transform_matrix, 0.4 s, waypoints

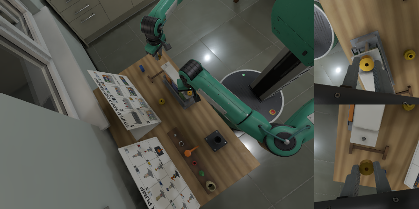R 649 -297 228, 1 0 -100, 87 50 1, 24. L 598 -41 195, 0 0 -100, 93 -37 0, 24. Camera 760 226 958, 2 -35 -94, -90 41 -17
right matrix: -0.500 0.866 0.013 0.649 0.866 0.500 0.002 -0.297 -0.004 0.012 -1.000 0.228; gripper: 0.024
left matrix: 0.372 0.928 -0.004 0.598 0.928 -0.372 0.004 -0.041 0.002 -0.005 -1.000 0.195; gripper: 0.024

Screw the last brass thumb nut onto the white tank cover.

right matrix: -0.620 0.784 0.006 0.630 0.784 0.620 0.004 -0.261 -0.001 0.008 -1.000 0.236; gripper: 0.000
left matrix: 0.372 0.928 -0.004 0.598 0.928 -0.372 0.003 -0.041 0.001 -0.004 -1.000 0.194; gripper: 0.000
